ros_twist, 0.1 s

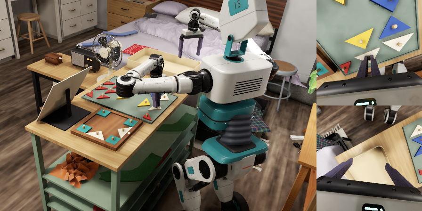R 544 -70 961, 0 0 -100, 0 100 0, 128. L 278 290 810, -12 -4 -99, 35 -94 0, 10. Base. Camera -965 1003 1687, 74 -43 -52, -46 -89 8

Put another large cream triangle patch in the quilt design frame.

right_twist: {linear: {x: 0.000, y: 0.000, z: 0.000}, angular: {x: 0.00, y: 0.00, z: 0.00}}
right_gripper: {position: 0.128}
left_twist: {linear: {x: -0.001, y: 0.005, z: 0.062}, angular: {x: 0.00, y: 0.00, z: 0.00}}
left_gripper: {position: 0.000}
cmd_vel: {linear: {x: 0.000, y: 0.000}, angular: {z: 0.00}}
